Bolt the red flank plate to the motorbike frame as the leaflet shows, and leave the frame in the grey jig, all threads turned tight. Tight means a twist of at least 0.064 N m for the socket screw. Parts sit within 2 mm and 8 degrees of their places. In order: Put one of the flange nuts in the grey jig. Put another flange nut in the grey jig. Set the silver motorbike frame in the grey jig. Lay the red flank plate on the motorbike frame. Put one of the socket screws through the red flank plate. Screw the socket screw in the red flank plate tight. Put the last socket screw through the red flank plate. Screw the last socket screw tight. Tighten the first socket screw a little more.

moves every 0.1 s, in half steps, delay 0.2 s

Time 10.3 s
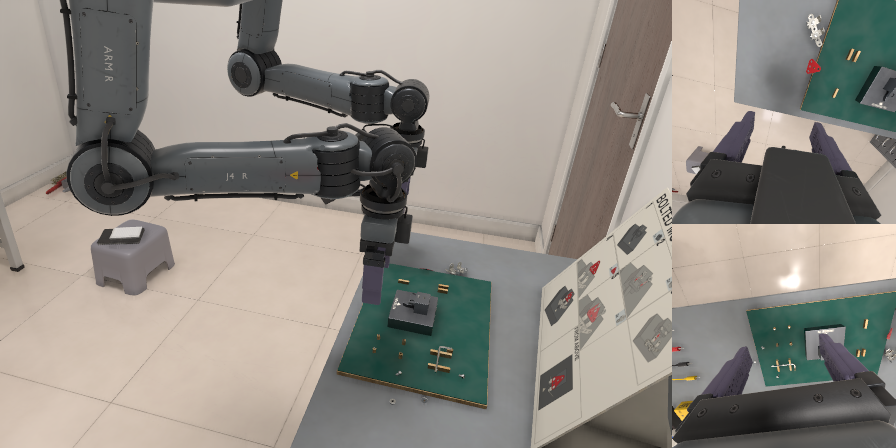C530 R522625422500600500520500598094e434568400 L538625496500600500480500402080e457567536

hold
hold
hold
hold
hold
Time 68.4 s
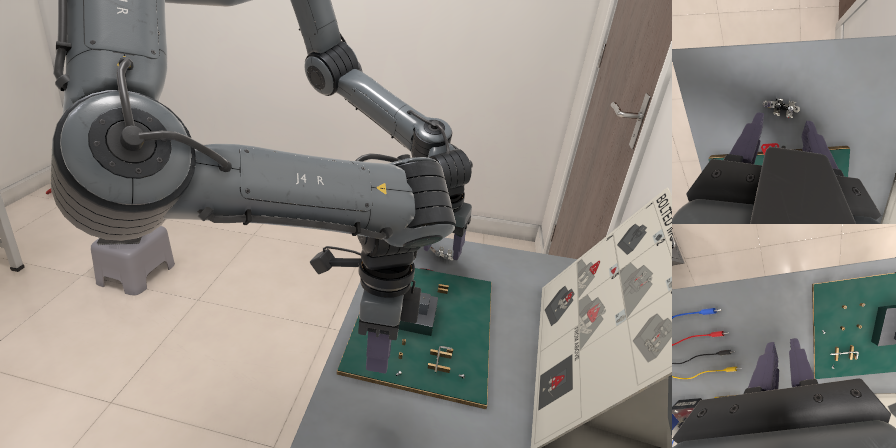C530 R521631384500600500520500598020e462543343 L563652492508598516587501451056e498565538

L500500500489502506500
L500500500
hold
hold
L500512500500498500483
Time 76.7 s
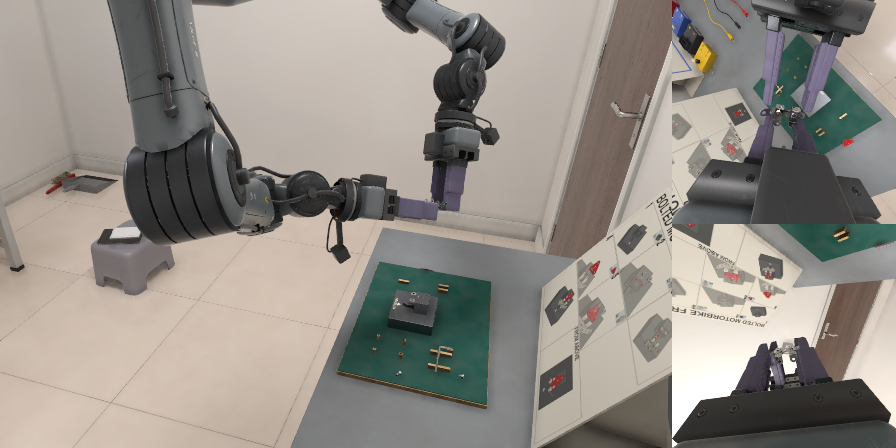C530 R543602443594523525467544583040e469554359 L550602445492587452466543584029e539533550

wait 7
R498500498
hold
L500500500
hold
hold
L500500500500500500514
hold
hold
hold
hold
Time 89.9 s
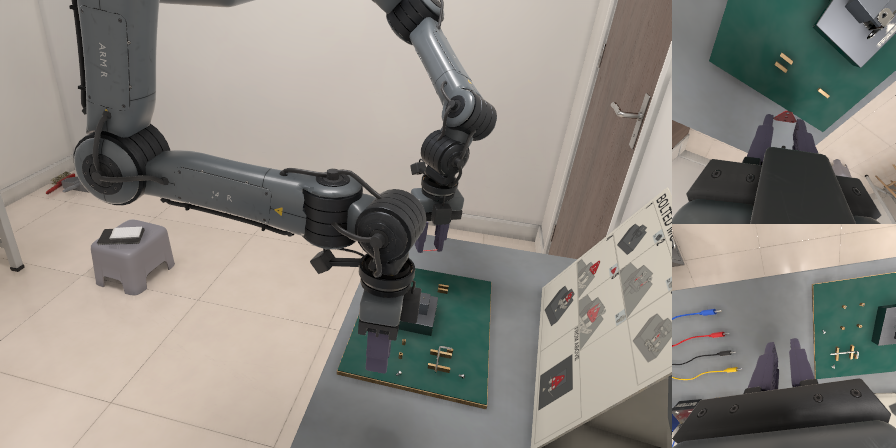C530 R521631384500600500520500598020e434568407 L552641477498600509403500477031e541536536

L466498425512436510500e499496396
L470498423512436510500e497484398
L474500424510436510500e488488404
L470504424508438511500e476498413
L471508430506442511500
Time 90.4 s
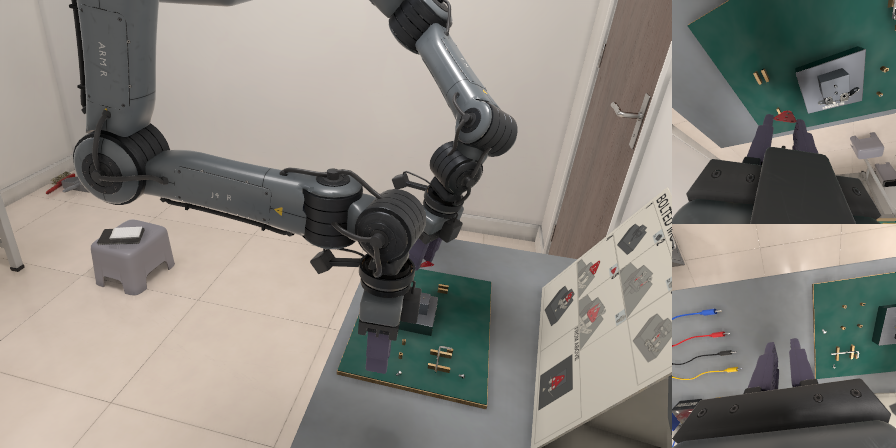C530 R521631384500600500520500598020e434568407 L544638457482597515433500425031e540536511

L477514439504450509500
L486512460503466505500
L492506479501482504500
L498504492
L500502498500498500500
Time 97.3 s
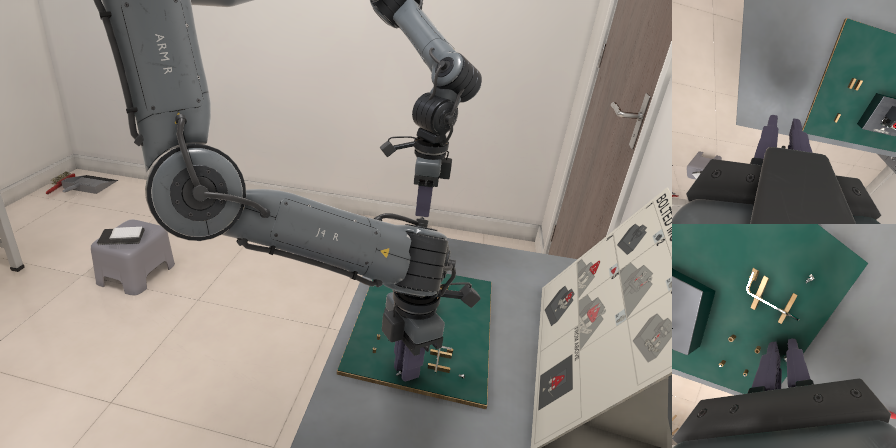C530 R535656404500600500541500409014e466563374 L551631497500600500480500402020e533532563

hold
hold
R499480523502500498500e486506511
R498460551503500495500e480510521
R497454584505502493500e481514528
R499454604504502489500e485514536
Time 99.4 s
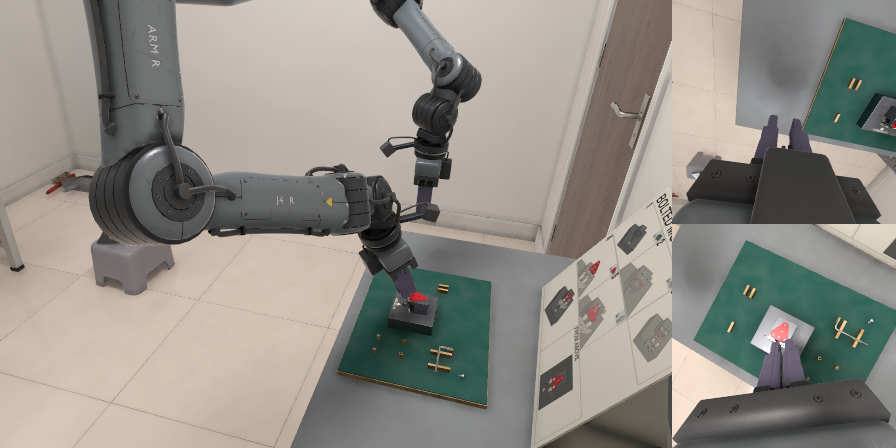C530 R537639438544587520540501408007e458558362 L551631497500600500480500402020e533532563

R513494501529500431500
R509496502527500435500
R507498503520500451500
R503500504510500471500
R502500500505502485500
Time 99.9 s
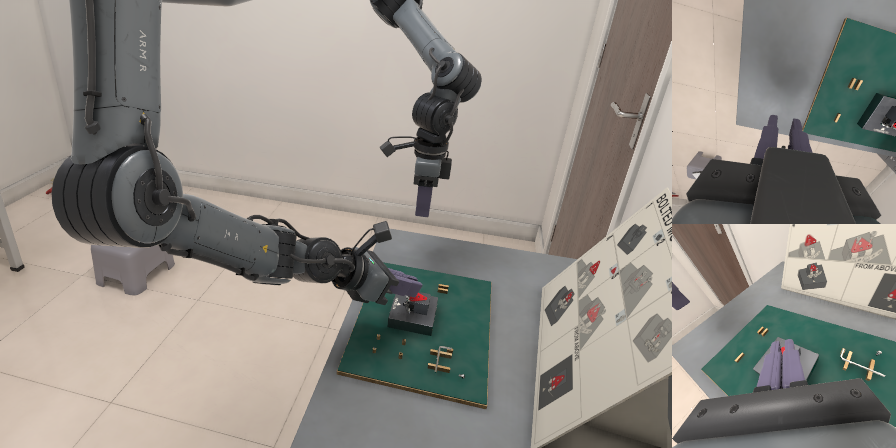C530 R541638438584541537540501408007e450560365 L550631497500600500480500402020e533532563

hold
R498500500
hold
hold
R500502500
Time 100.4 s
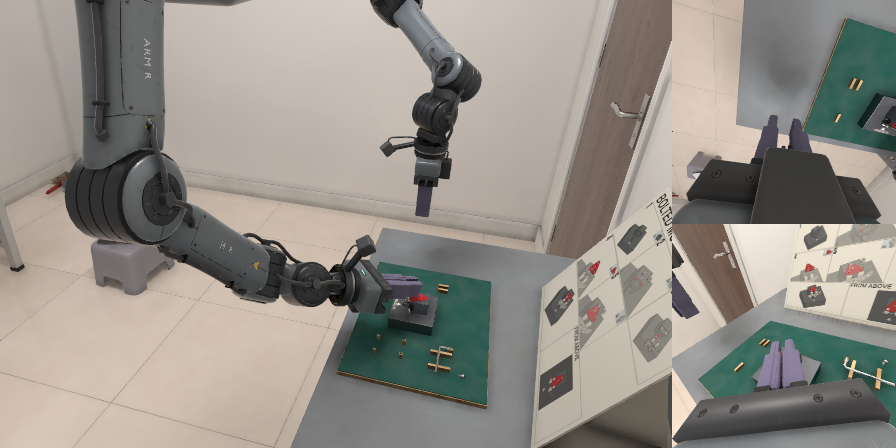C530 R541638439589526538540500408007e449563371 L550631497500600500480500402020e533532563

R498508502
R499512504
R499512504
R500508500
hold
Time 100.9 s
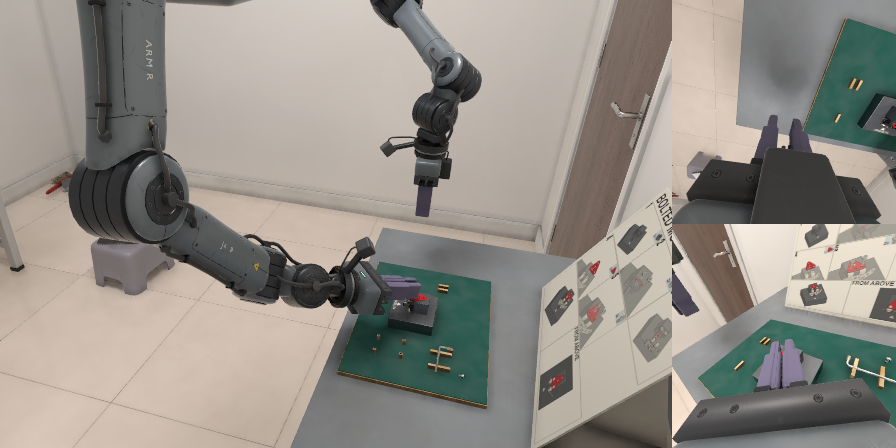C530 R541639439589526538540500408007e449564373 L551631497500600500480500402020e533532563

R500502498
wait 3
R501502496
R501502494
R501502494
R501502496
R501502496
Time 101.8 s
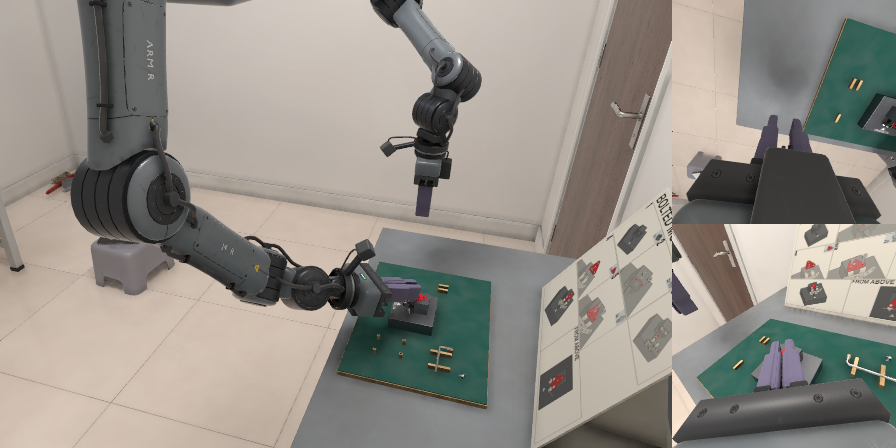C530 R541640439589526538540500408007e450564373 L551631497500600500480500402020e533532563

hold
R502500498
hold
hold
R500502500
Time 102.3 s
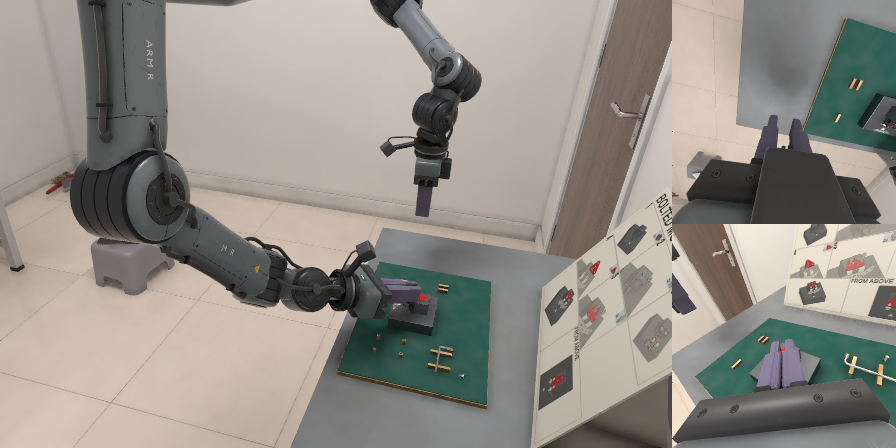C530 R541640438589526538540500408007e450564373 L550631497500600500480500402020e533532563

R500502502
hold
hold
R502502500
R504502497
hold
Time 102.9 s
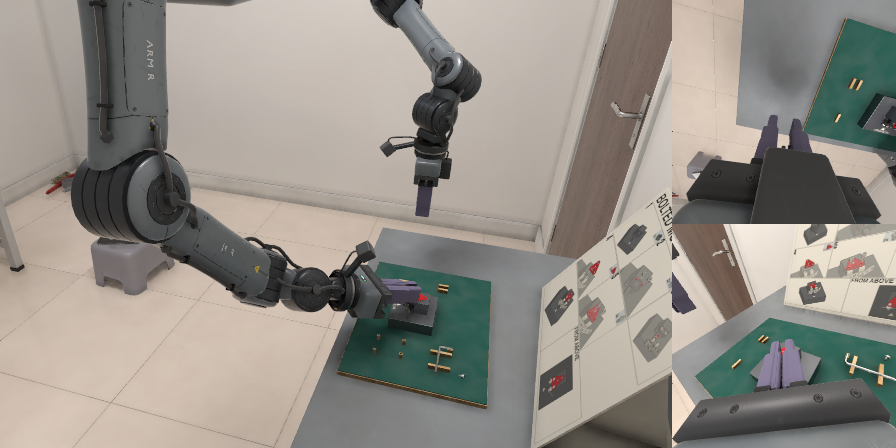C530 R541640438589526538540500408007e450564373 L550631497500600500480500402020e533532563

R501502496
hold
R499504496
R500504498498500500500
hold
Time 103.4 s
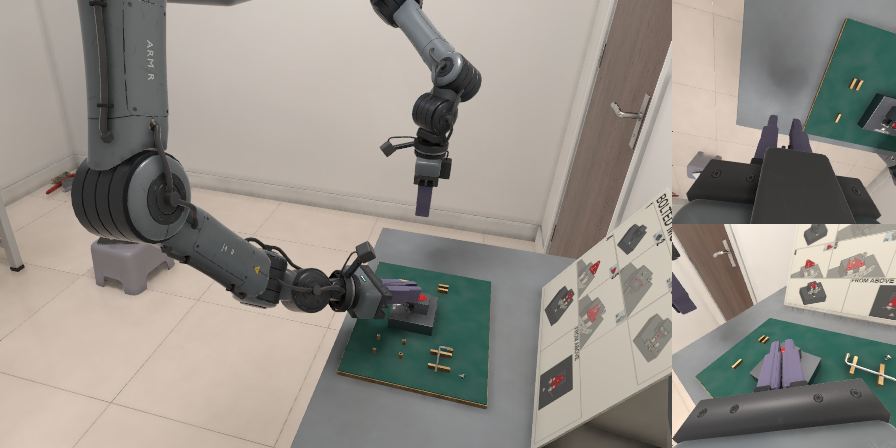C530 R541640438589526539540501408007e450564373 L550631497500600500480500402020e533532563

hold
hold
R502506498
hold
hold
R500504498
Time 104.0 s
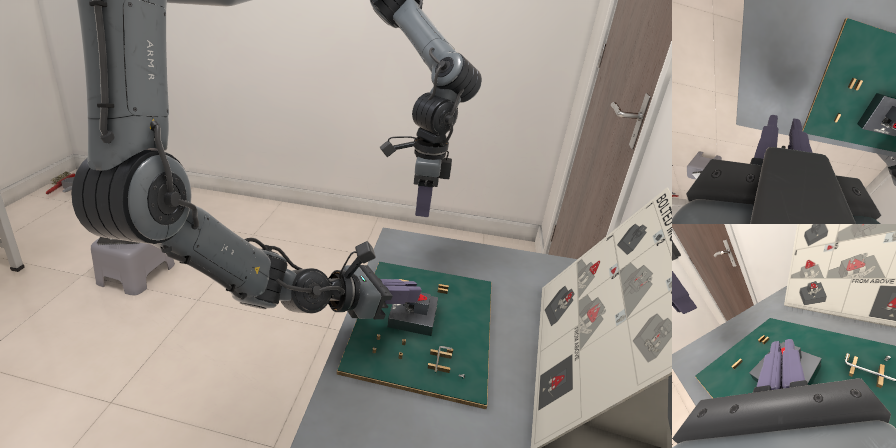C530 R541640438589526539540500408007e450564374 L550631497500600500480500402020e533532563

R500502500
hold
R500502500500500500510 L500500500
R500502500500500500506
hold
hold
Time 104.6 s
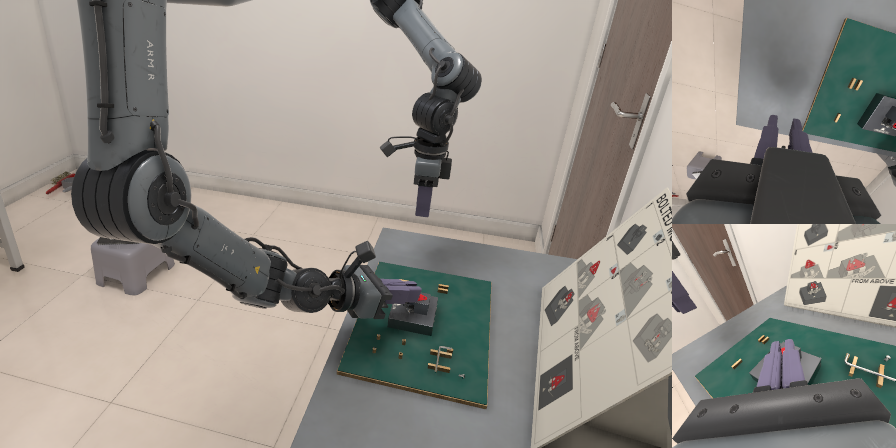C530 R541640438589526539540500408007e450564374 L551631497500600500480500402020e533532563

hold
hold
hold
hold
R500492502494488511500
R498486502488476523500
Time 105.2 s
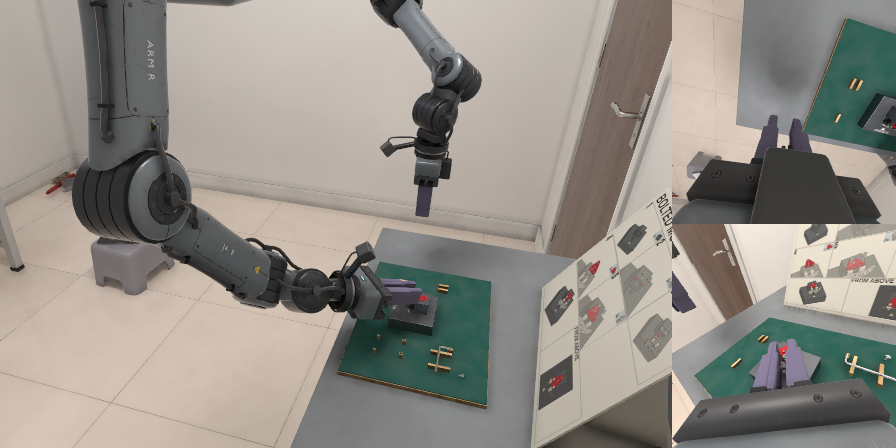C530 R541641438589526538540500408013e450564374 L551631497500600500480500402020e533532563

R498492500477460535500
R493502507469446547500
R495504503459440547500
R493506497452440545500
R491506496449440539500
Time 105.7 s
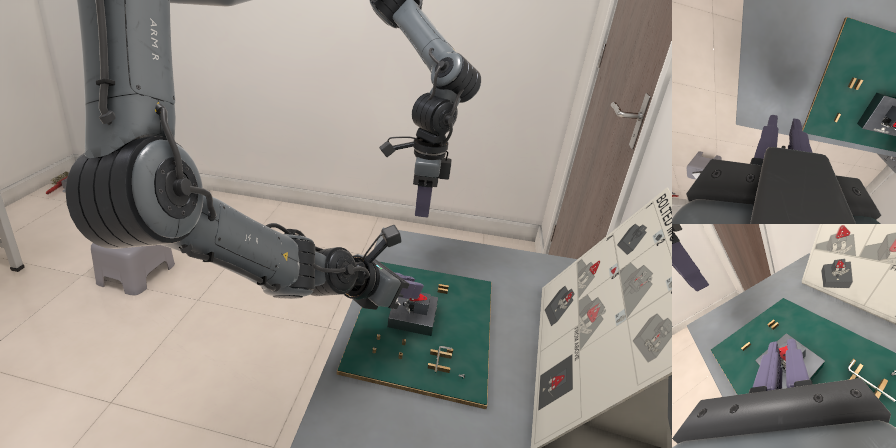C530 R541639440565553554564500423013e460554356 L550631497500600500480500402020e533532563

R494504493446440534500
R500502488440440527500
R501500485439440519500
R503498485441444512500
R505498487446452507500
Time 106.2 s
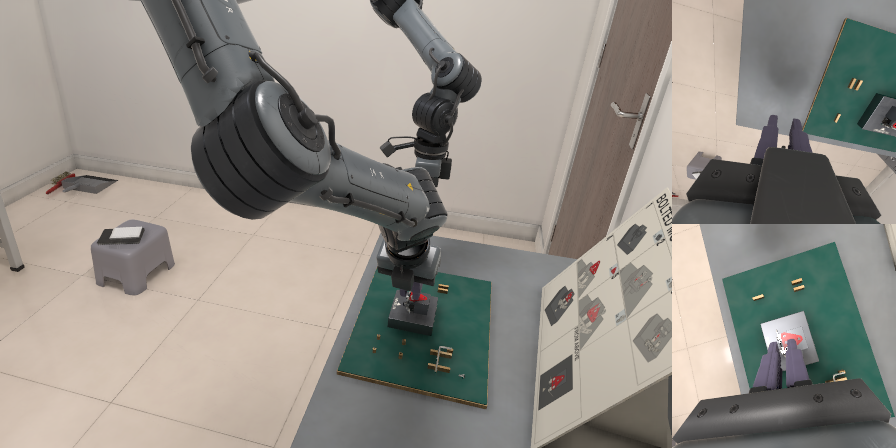C530 R539641438513592538595499469013e491542357 L551631497500600500480500402020e533532563

R504498491464468503500
R503498495480482502500
R499500494490492502500
R502500498496498501500
hold
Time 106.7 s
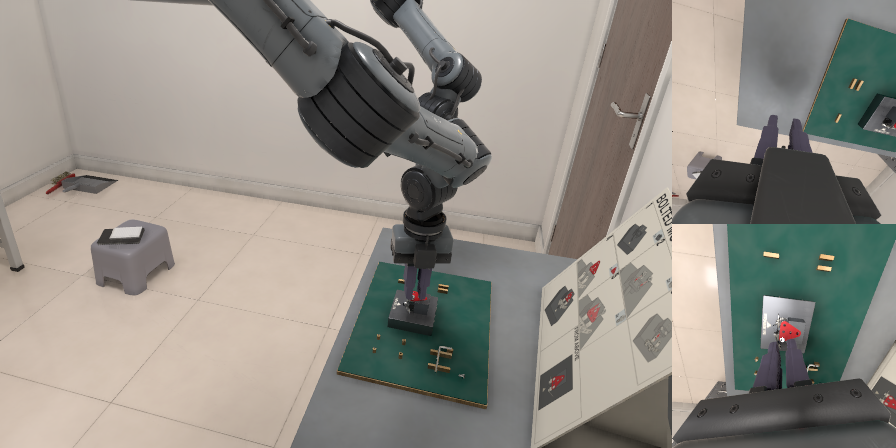C530 R540640436500600502600500506013e509538375 L551631497500600500480500402020e533532563

hold
hold
R500508502
R500518502
R498518500
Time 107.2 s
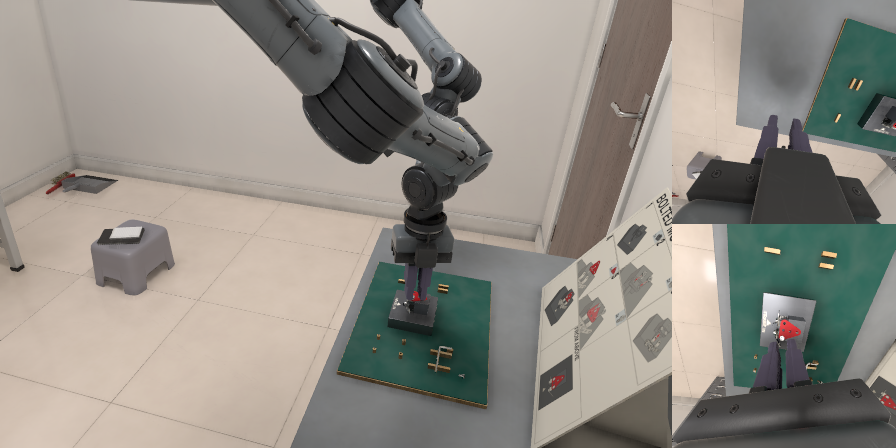C530 R540640435500600500600500507013e510537376 L551631497500600500480500402020e533532563

R498512498
R500510500
R500508500
hold
R500502500
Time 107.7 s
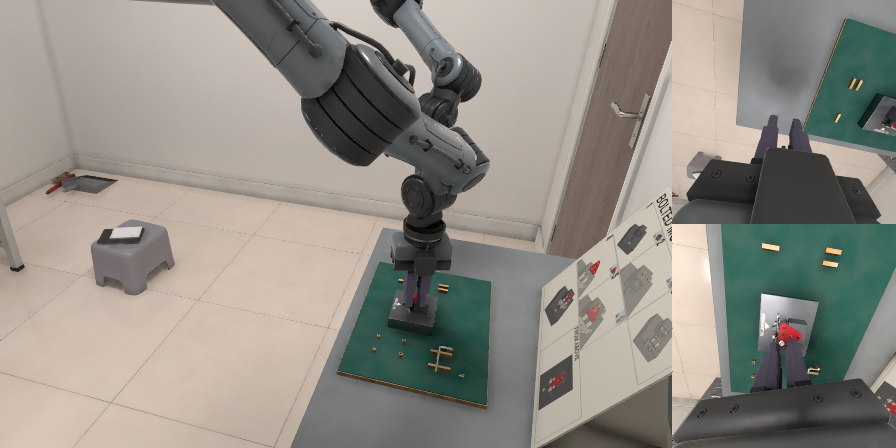C530 R540644435500600500600500507013e509539377 L551631497500600500480500402020e533532563

hold
hold
hold
R498502500498498500500
R498500500
R498498500500500500500
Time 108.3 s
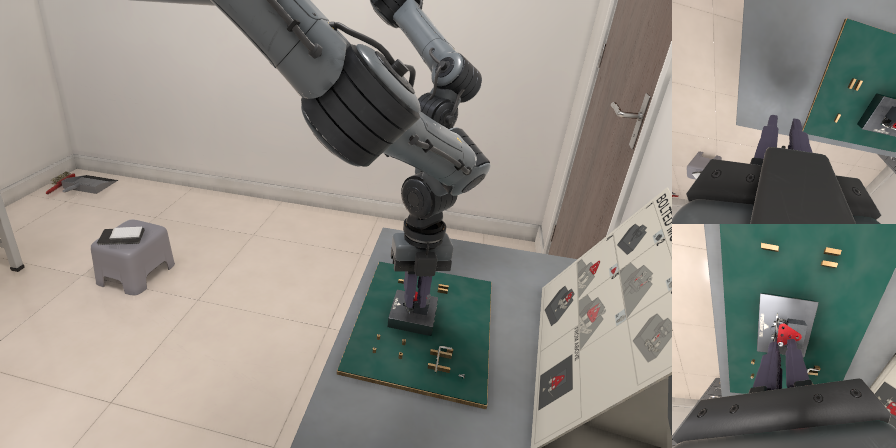C530 R541644435500600500600500507013e509539378 L551631497500600500480500402020e533532563

R498496500
hold
hold
R500500500500500500488
hold
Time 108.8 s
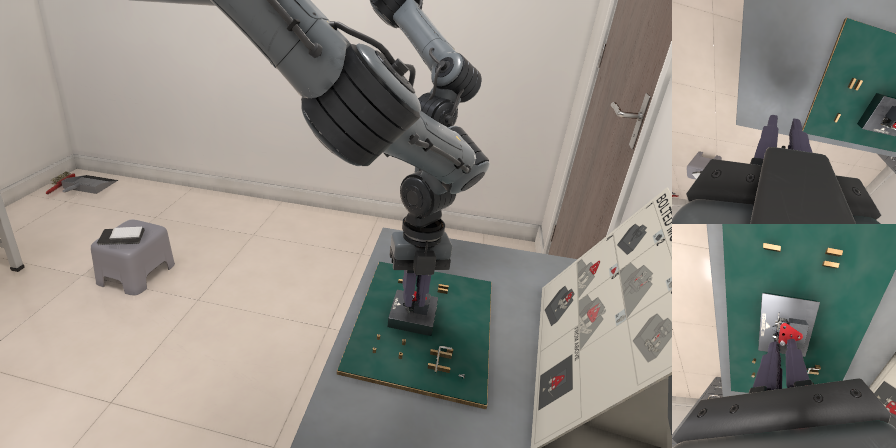C530 R540644435500600500600500508013e510539378 L551631497500600500480500402020e533532563

hold
hold
hold
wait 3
R496500501500550500500
R492500502500600500500
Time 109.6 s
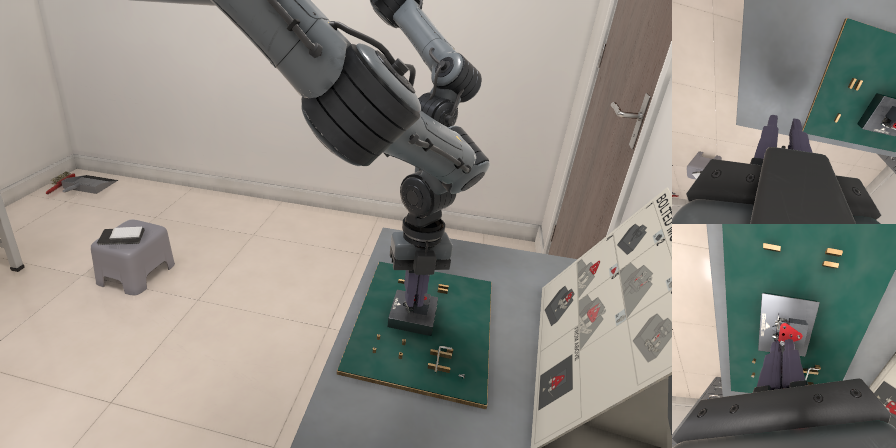C530 R540644435500600500600500508007e510539378 L551631497500600500480500402020e533532563

R491500504500616500500
R491502506500616500500
R494502509500616500500
R494502511500616500500
R498502511500616498500
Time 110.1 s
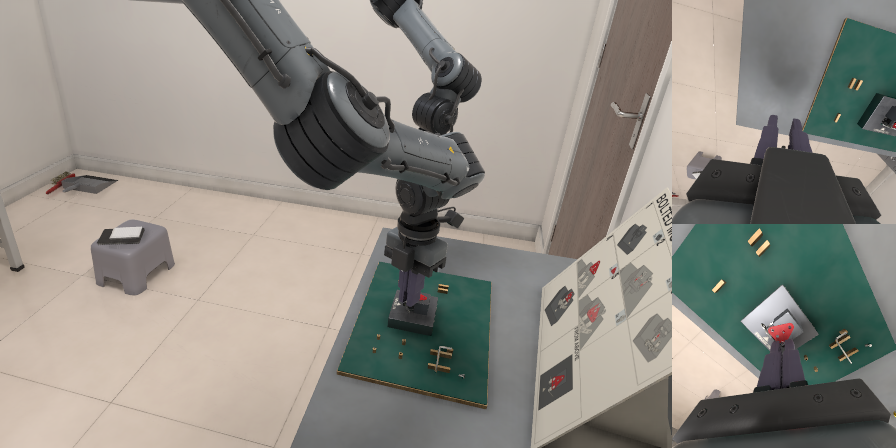C530 R538644436500600500566500425007e502546377 L550631497500600500480500402020e533532563

R500502512502616498500
R502502512502616500500e458536523
R504502511500608500510
R504502507500568500506
hold
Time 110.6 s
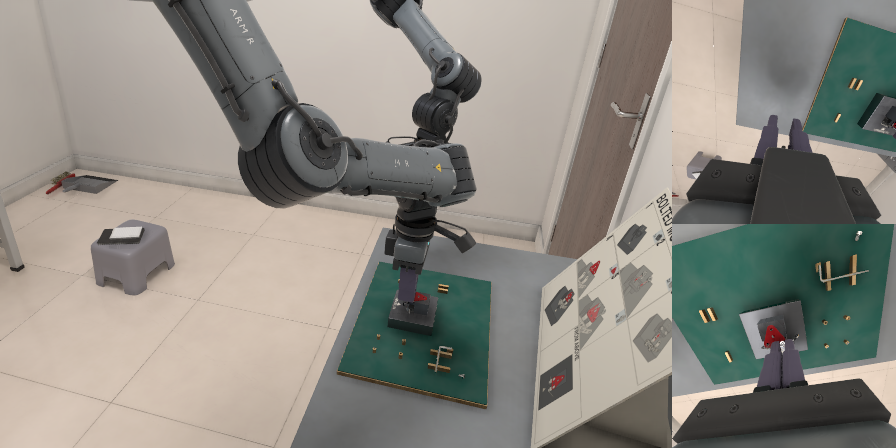C530 R538644439500600500462500407007e492555382 L550631497500600500480500402020e533532563

hold
hold
hold
R500498500500492500500
R499498496500450500500
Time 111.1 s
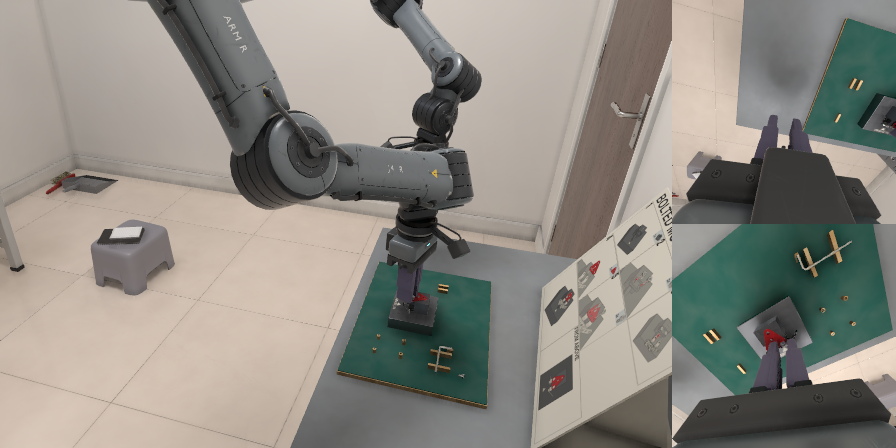C530 R538644440500600500445500417013e489557384 L551631497500600500480500402020e533532563

R498498492500406500500
R500500488500388500500
R500500488500384500500
R502500489500382500500
R504500491500384502500
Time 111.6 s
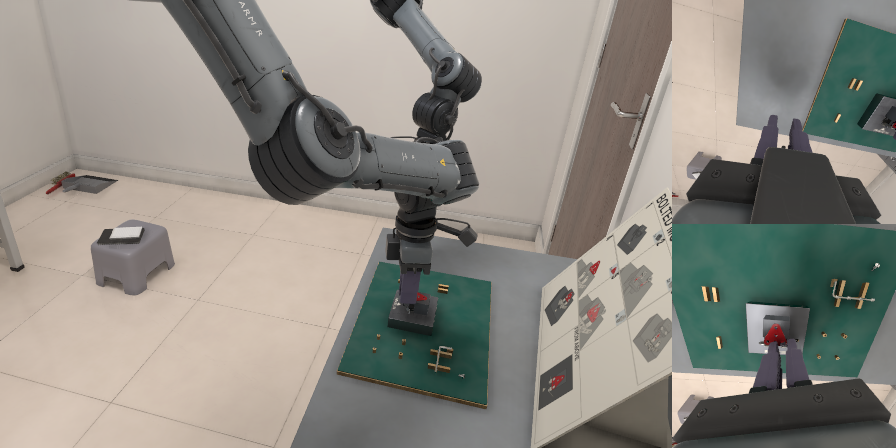C530 R538644438500600500512500401013e495552380 L551631497500600500480500402020e533532563

R506500491500384502500e533468493
R509498494500384500500e532470495
R509500496500384500500
R510500498500392500488
R508498498500432500500
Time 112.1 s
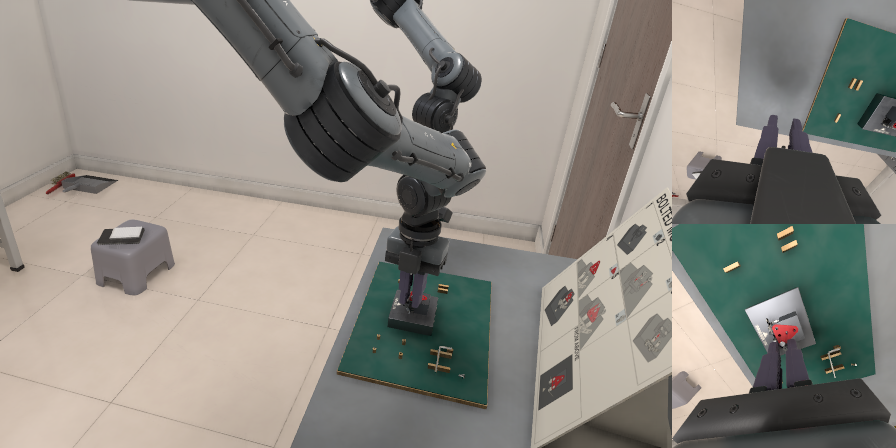C530 R539644436500600500594499467013e505543377 L550631497500600500480500402020e533532563

hold
hold
hold
hold
R500500500500508500500
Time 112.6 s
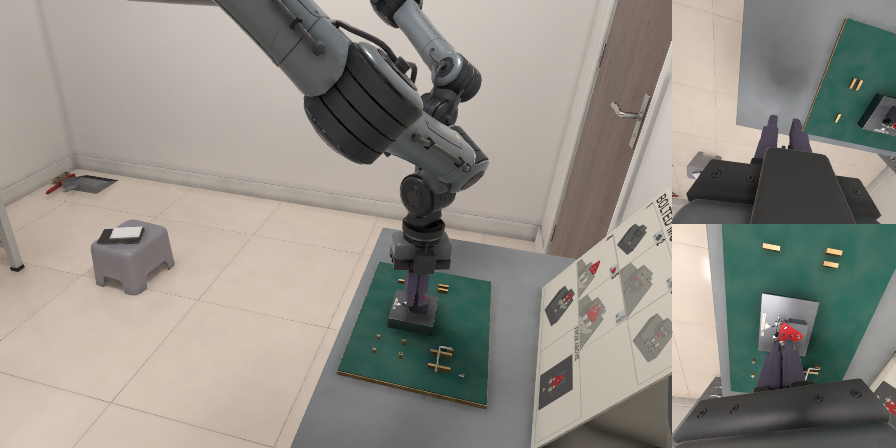C530 R540644435500600500600500508007e510538378 L550631497500600500480500402020e533532563

R496500501500548500500
R492500502500594500500
R491502504500614500500
R491502506502616500500
R494500509502616500500
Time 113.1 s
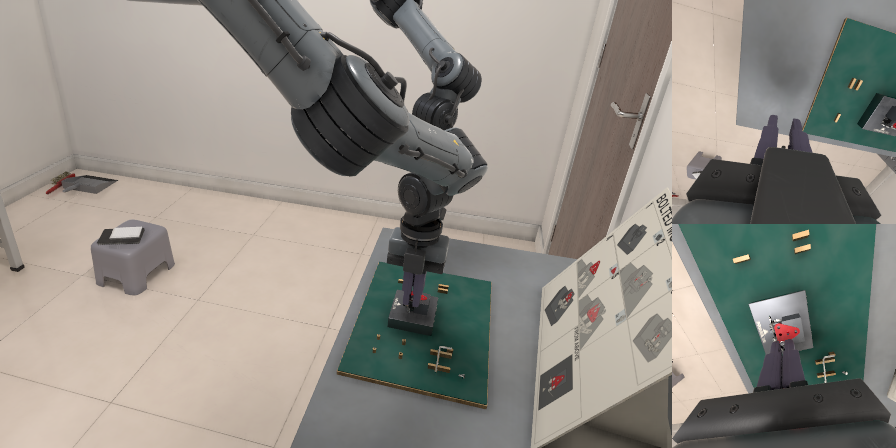C530 R539644436500600499587500450007e505543377 L550631497500600500480500402020e533532563

R494500511500616500500e458538513
R496500511500616500500e457538517
R499502513500616500500e459534519
R502502512500616500500
R504500511500608500510
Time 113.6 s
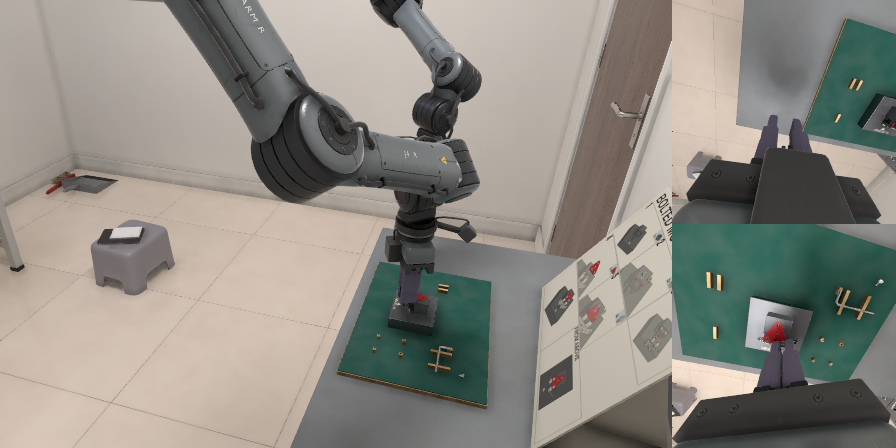C530 R537644438500600500505500400007e496551379 L551631497500600500480500402020e533532563

R504500507500568498506
hold
R500500502502502500500
hold
hold
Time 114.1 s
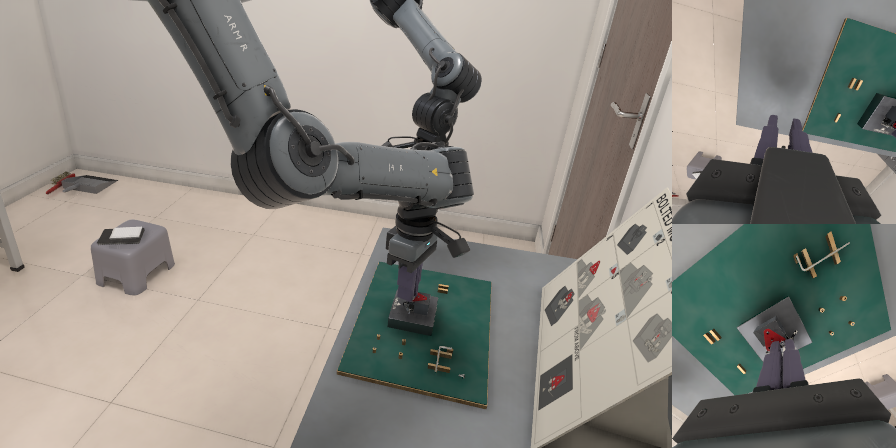C530 R538644440500600499445500417012e489557384 L550631497500600500480500402020e533532563

R500500498500492500500
R499500496500450500500
R498500492500406500500
R500500488500388500500
R500500488500384500500
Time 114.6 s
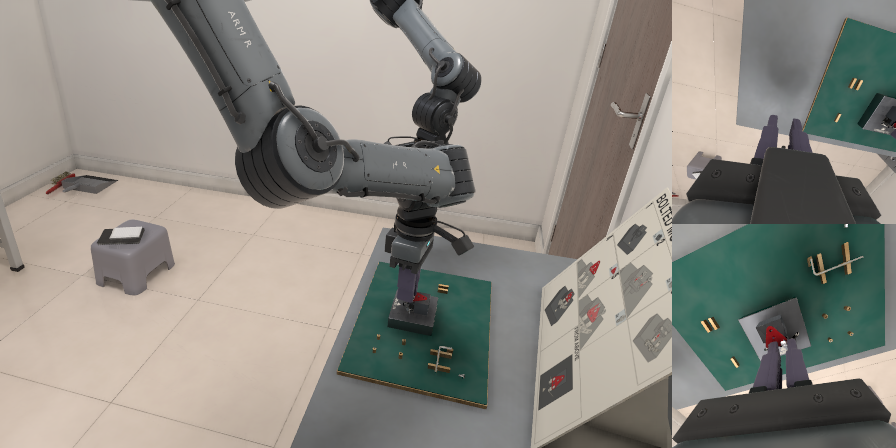C530 R538644439500600500468500405013e491556383 L550631497500600500480500402020e533532563

R502498489500382500500e533470483
R504498491500384500500
R506500491500384500500
R511500494500384500500
R511500496500384502500
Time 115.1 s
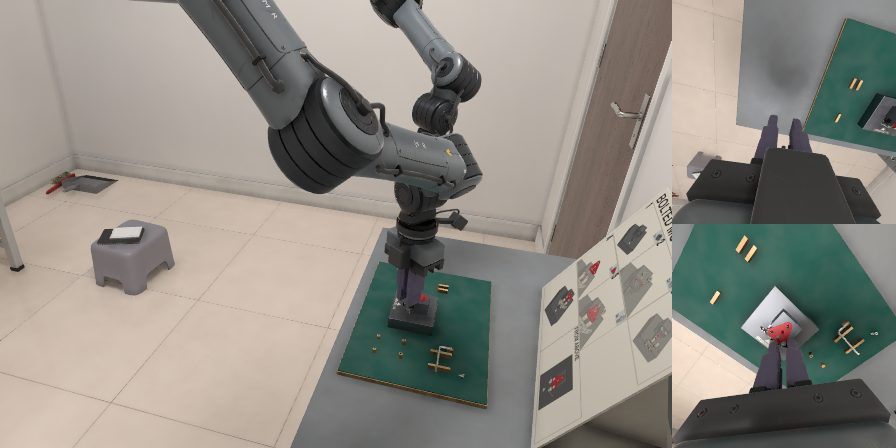C530 R538644436501600500571500430013e501547377 L550631497500600500480500402020e533532563

R510500498500392502500
R506500499500432500500
hold
hold
R500500500500500500500
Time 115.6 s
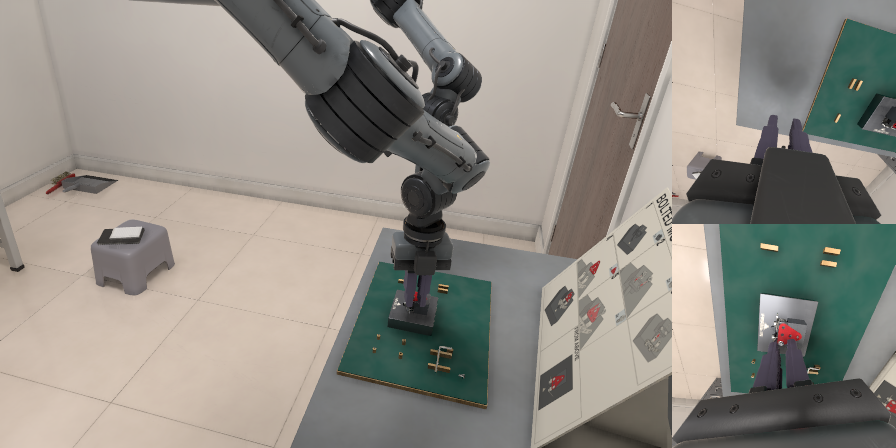C530 R541644435500600500600500508013e510538378 L551631497500600500480500402020e533532563

hold
R500500500500500500488
hold
hold
hold
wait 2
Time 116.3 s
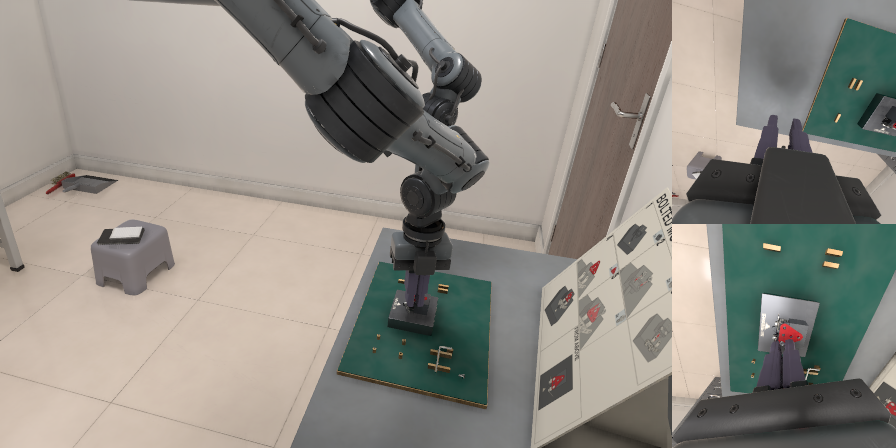C530 R540644435500600500600500508007e510538378 L551631497500600500480500402020e533532563

R500500500500508500500
R496500501500550500500
R492500502500594500500
R491500504500614500500e458540496
R491500506500616500500
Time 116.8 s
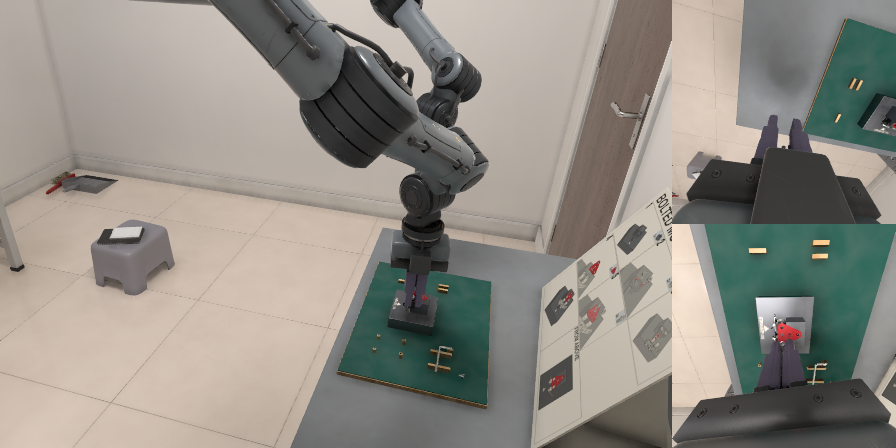C530 R540644435500600500598500482007e509539377 L550631497500600500480500402020e533532563

R491500508500616500500
R494500509500616500500
R496500511500616500500
R499500513500616500500
R502500512502616498500
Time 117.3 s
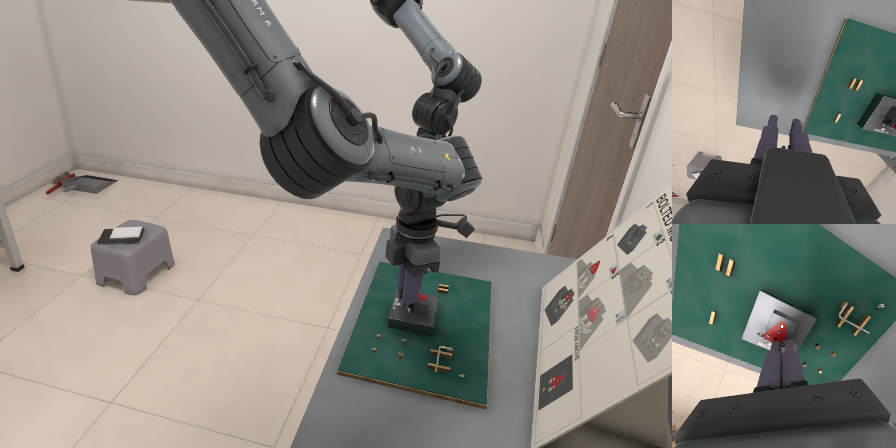C530 R537644438500600499516500401007e497551379 L550631497500600500480500402020e533532563

R504500511502608498510e460532523
R504500507500568500506
hold
hold
R500500498500492500500
